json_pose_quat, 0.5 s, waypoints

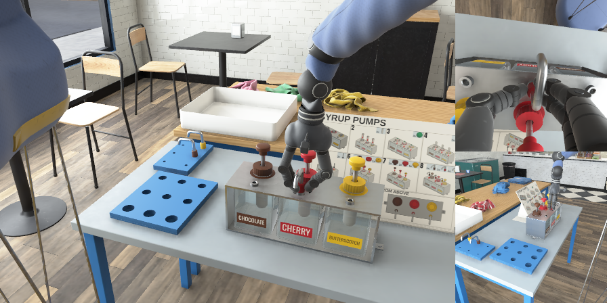R 452 -599 181, 3 5 -100, 10 99 5, 10, tips 0 -17 175, 15 13 178, -15 17 178. Base. Camera -485 -648 727, 87 23 -44, 24 -97 -2
{"arm": {"position": [0.452, -0.599, 0.181], "rotation": [0.015, 0.051, 0.998, 0.024], "gripper": 0.010, "thumb": [0.000, -0.017, 0.175], "index": [0.015, 0.013, 0.178], "middle": [-0.015, 0.017, 0.178]}, "base": [0.000, 0.000, 0.000]}

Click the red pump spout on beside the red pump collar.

{"arm": {"position": [0.452, -0.599, 0.206], "rotation": [0.014, 0.051, 0.998, 0.024], "gripper": 0.041, "thumb": [0.000, -0.032, 0.177], "index": [0.015, 0.033, 0.178], "middle": [-0.015, 0.033, 0.178]}}
